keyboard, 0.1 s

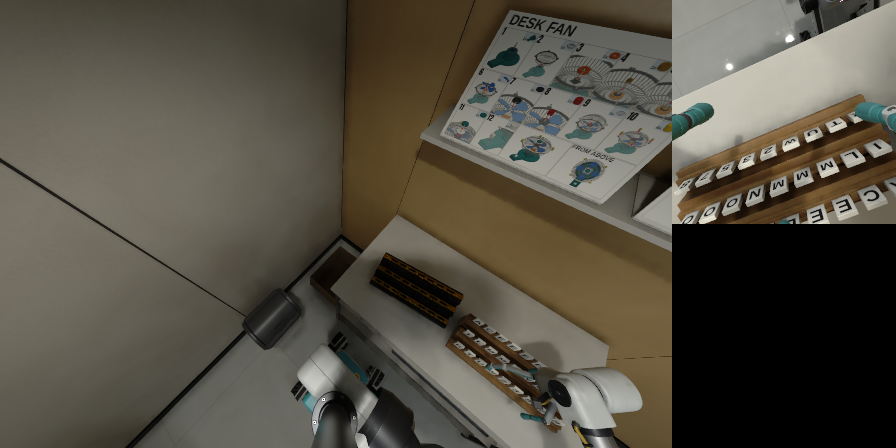R 570 888 -25, 0 100 0, 8 0 100, 143, tips 0 -78 200, 68 39 200, -67 39 200. Base. Camera 1127, 0 83 56, 100 1 0

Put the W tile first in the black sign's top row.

> d2 f2 w1 e2 x18 thumb 0 3 0 index -2 -2 0 middle 3 -2 0
